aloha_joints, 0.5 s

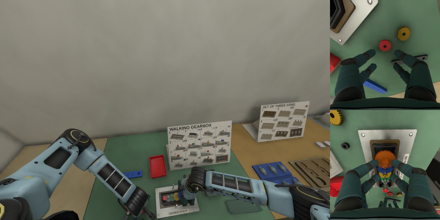R joints 50 33 -100 104 -128 62 61, 301 -51 61, -6 16 -99, -95 -32 1, 27, tips 18 -22 131, 19 21 131, -19 20 131, -19 -20 131. L joints 64 35 -133 121 -146 68 -91, 213 166 47, 5 13 -99, -93 36 0, 39, tips 18 27 131, 19 -28 131, -19 -28 131, -19 28 131. Torso joints 832. Base. Camera 136 17 780, 74 15 -66, 20 -98 0
[1.109, 0.619, -2.315, 2.104, -2.552, 1.187, -1.586, 0.35, 0.018, 0.027, 0.131, 0.019, -0.028, 0.131, -0.019, -0.028, 0.131, -0.019, 0.028, 0.131, 0.865, 0.570, -1.743, 1.815, -2.228, 1.090, 1.069, 0.24, 0.018, -0.022, 0.131, 0.019, 0.021, 0.131, -0.019, 0.020, 0.131, -0.019, -0.020, 0.131, 0.832, 0.000, 0.000, 0.000]

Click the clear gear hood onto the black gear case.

[1.109, 0.619, -2.315, 2.104, -2.552, 1.187, -1.585, 0.34, 0.018, 0.027, 0.131, 0.019, -0.028, 0.131, -0.019, -0.028, 0.131, -0.019, 0.028, 0.131, 0.885, 0.594, -1.731, 1.866, -2.214, 1.120, 1.078, 0.33, 0.018, -0.029, 0.131, 0.019, 0.029, 0.131, -0.019, 0.029, 0.131, -0.019, -0.029, 0.131, 0.832, 0.000, 0.000, 0.000]
